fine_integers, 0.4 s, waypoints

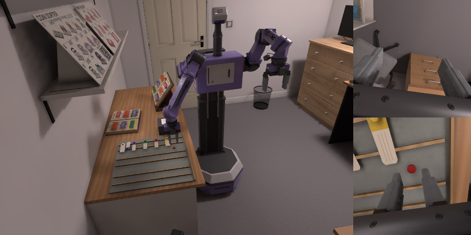R 450 -391 64, 0 0 -100, 2 100 0, 34. L 589 139 410, 0 0 -100, 0 100 0, 94. Base. Camera 1563 -453 884, -86 7 -51, 13 99 -8
44998,-39145,6357,-238,-31398,56,3356,58884,13871,41021,-5,31414,0,9400,0,0,0

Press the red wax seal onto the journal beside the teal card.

45320,-39322,2202,-235,-31400,53,2656,58871,13860,41031,-11,31411,-7,9400,0,0,-3
